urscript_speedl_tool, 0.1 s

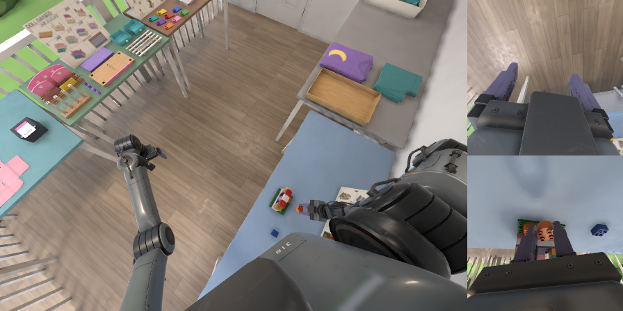R 373 893 -3, -36 93 6, -17 0 -99, 30. L -397 752 226, 0 100 0, 85 0 53, 94. Base. Camera 1731, 0 95 32, 100 0 0

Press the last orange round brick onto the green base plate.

speedl(in_tool([-0.116, 0.075, 0.082, 0.37, -0.01, 0.93]), a=5) # right
rq_move(254) # right
speedl(in_tool([0.000, 0.000, 0.000, 0.00, 0.00, 0.00]), a=5) # left
rq_move(0) # left
set_base([0.000, 0.000, 0.00])
